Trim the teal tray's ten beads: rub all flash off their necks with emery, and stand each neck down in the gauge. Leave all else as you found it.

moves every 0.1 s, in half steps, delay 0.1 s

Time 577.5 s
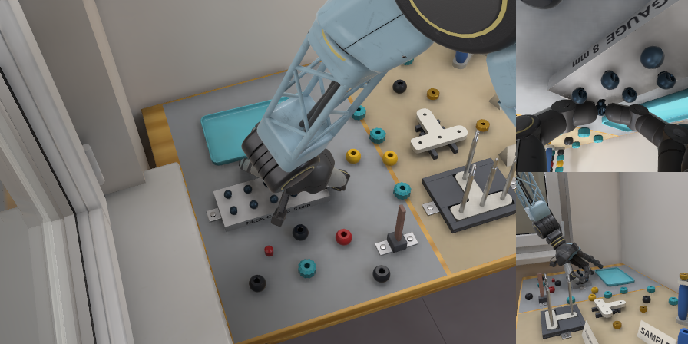C551 R508727432515583555410489541008t500483658i530610668m500514660r470610668e540569356

Rt500498500m500502500
Rt500497500i500505497m500503500r500505497
Rt500498500i500509494r500509493
Ri500510493r500510493
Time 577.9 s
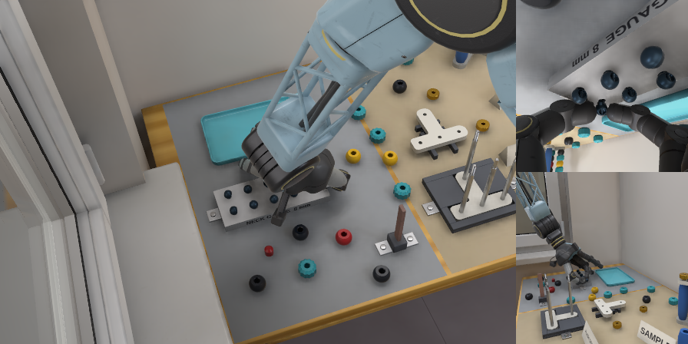C551 R508727432515583555410489541013t500481658i530614665m500517660r470614665e540569356

hold
Rr500504497
R500500500499500501500i500503497r500503498
R501498501487500506500i500503497r500503497
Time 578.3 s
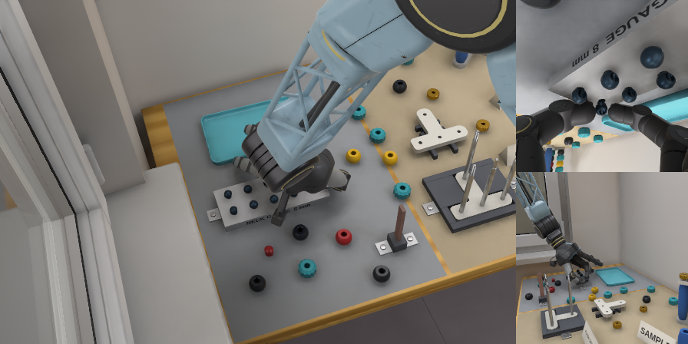C551 R508727432515583554410489541014t500480658i530620661m500517660r470621660e540569356

R503498503474500513500i500503497e552484534
R504498504469500517500e560484540
R500498503472500517500i500502499
R501498501475500517500r500501499e571492555
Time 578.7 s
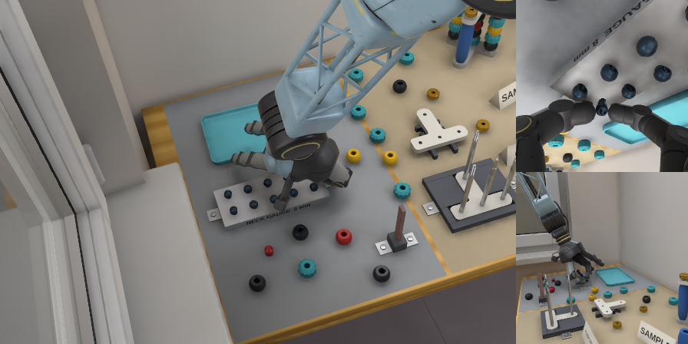C551 R508727432507591540411488543014t500480658i530623658m500517660r470624658e548567361

R504498504475500517500e572498556
R501498504474500516500
R503500503474500516500e579510563
R506500503474500516500
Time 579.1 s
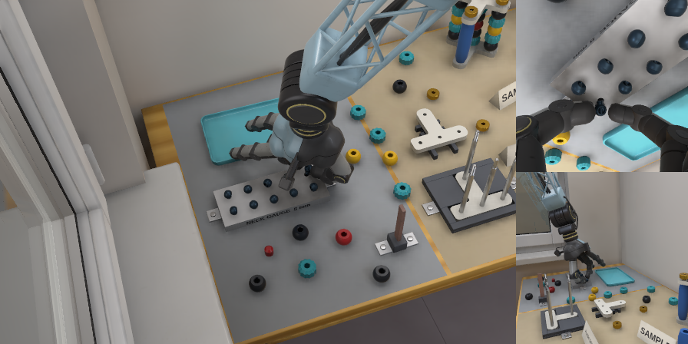C551 R508727433495598521412486546014t500480658i530625657m500517660r470624657e566567375

R501498501475500517500e579518561
R501500504474500518500e578524559
R503502503474500518500e575530556
R503500503474500518500e575534556
